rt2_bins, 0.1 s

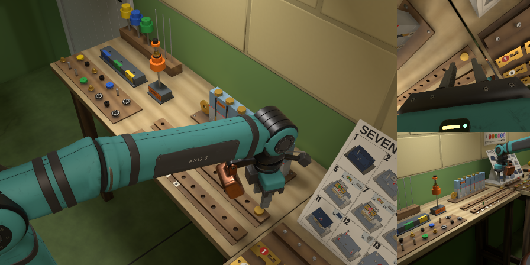R 513 -216 68, 0 1 -100, -62 -79 0, 36. Camera -64 -468 885, 57 44 -70, 60 -80 -1

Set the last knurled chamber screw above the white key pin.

0 128 128 122 128 128 128 171
